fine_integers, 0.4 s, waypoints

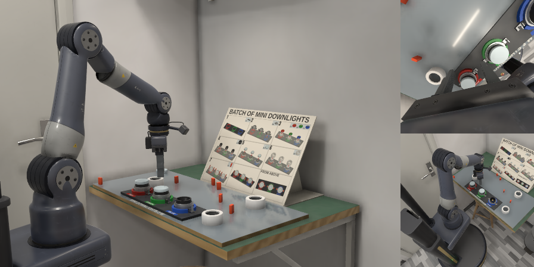R 442 -24 95, 0 0 -100, -75 -66 0, 62. Base. Camera -649 -1051 453, 78 61 -16, 61 -79 -3
44244,-2421,9471,28597,-12919,-3,6226,0,0,0

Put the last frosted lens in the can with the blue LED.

55825,8153,9370,30254,-8494,-64,6226,-9,-22,0
